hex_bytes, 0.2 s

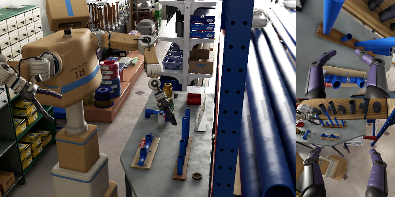R -381 602 1265, 73 67 15, 0 23 -97, 126, tips 0 -74 146, 0 74 147. L 127 898 1676, 44 84 -33, 15 -43 -89, 50, tips 0 34 146, 0 -33 147. Base. Camera 1899, 0 41 91, 100 1 0

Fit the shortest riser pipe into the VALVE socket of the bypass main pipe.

7FF8058008008008000008008008008008008008648409228178EDB2E9AA800800800800800800800800800
